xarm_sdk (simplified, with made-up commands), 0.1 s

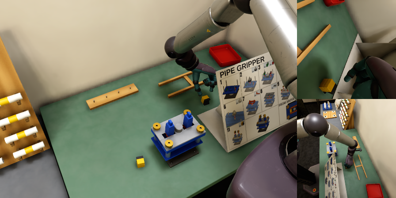R 492 -205 70, -43 11 -90, -23 -97 -1, 23, tips 15 20 124, 16 73 126, 6 43 74, -10 40 66, -22 39 59. Camera 65 433 807, 53 -43 -73, -63 -78 0
arm.set_servo_cartesian([491.5, -205.5, 69.9, -179.6, 26.2, -13.3])
arm.set_gripper_position(202)
arm.move_thumb(15.2, 20.4, 124.3)
arm.move_index(15.6, 73.1, 125.6)
arm.move_middle(6.4, 43.1, 74.1)
arm.move_ring(-10.1, 40.5, 65.6)
arm.move_little(-21.6, 39.3, 59.4)

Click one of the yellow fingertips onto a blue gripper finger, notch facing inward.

arm.set_servo_cartesian([489.1, -213.8, 58.3, -179.6, 27.3, -16.8])
arm.move_thumb(15.3, 20.2, 124.3)
arm.move_middle(6.4, 43.1, 74.2)
arm.move_ring(-10.1, 40.5, 65.7)
arm.move_little(-21.3, 39.3, 58.8)
